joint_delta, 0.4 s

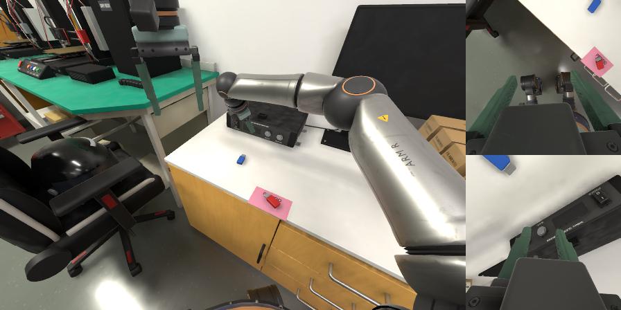R joints 108 14 -116 58 82 -83 -52, 644 -221 131, 36 -44 -82, 93 17 32, 36. L joints 137 -7 -128 44 -29 101 -140, 474 10 313, 0 0 -100, 0 -100 0, 80. Torso joints 89. Camera 121 -21 467, 73 -18 -66, -25 -97 0

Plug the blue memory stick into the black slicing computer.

R490542496627512550314510 L500501500503500498501500 T501
